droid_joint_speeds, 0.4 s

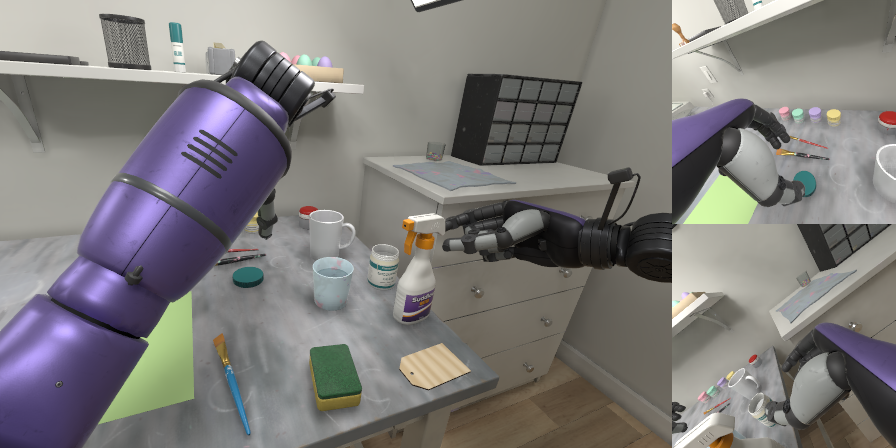R joints 11 41 -24 128 9 -43 113, 746 -216 142, 48 81 -34, 85 -53 -5, 49, tips 26 30 217, 26 134 219, 11 76 130, -17 70 116, -37 68 104. L joints 50 15 -36 103 2 -103 76, 897 210 158, 26 -19 -95, -76 -64 -8, 92, tips 27 -23 218, 41 -141 219, 11 -141 219, -17 -70 116, -37 -68 104. Torso joints 406. Camera 235 287 435, 84 -37 -39, -38 -92 6

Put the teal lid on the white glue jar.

[0.28, 0.15, -0.26, -0.21, 0.30, 0.11, -0.30, 0.71, 0.000, 0.000, 0.000, 0.000, 0.000, 0.000, 0.000, 0.000, 0.000, 0.000, 0.000, 0.000, 0.000, 0.000, 0.000, 0.19, -0.15, -0.17, -0.51, 0.07, -0.15, -0.31, 0.46, 0.000, 0.000, 0.000, 0.000, 0.000, 0.000, 0.000, 0.000, 0.000, 0.000, 0.000, 0.000, 0.000, 0.000, 0.000, 0.000]
